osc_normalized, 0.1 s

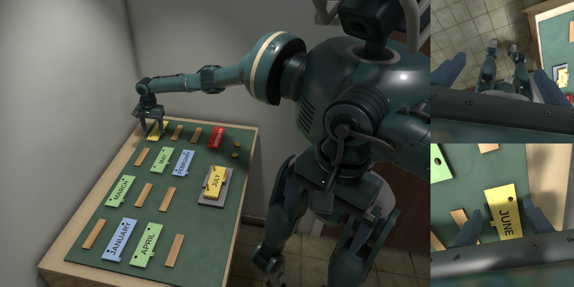R 106 -760 54, 0 1 -100, 52 -85 0, 66. L 339 98 438, 0 0 -100, 0 -100 0, 110. Base. Camera 678 199 862, -54 -55 -64, -70 71 -2

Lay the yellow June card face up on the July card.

[-0.002, -0.003, -0.030, 0.000, 0.000, 0.000, -0.20, 0.000, 0.000, 0.000, 0.000, 0.000, 0.000, -1.00, 0.000, 0.000, 0.000]
